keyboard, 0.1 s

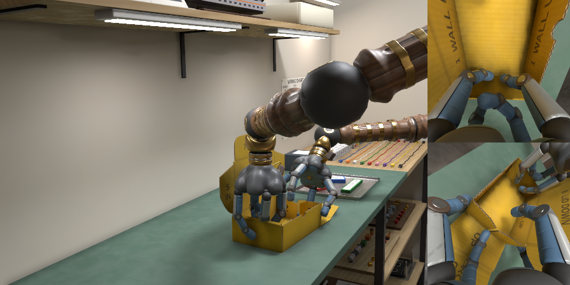R 231 421 1315, -47 63 -62, -81 -2 59, 148, tips 0 -88 178, 50 0 179, 0 80 179, -37 -6 179. L 106 431 1135, -2 100 -3, 99 2 16, 19, tips 0 17 181, 28 -1 181, -1 -22 179, 26 0 111. Base. Camera 472, -1 17 99, 100 3 0

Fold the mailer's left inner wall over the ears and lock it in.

R> x14 L> d1 f1 x19 thumb 0 -5 -2 ring 1 -1 1
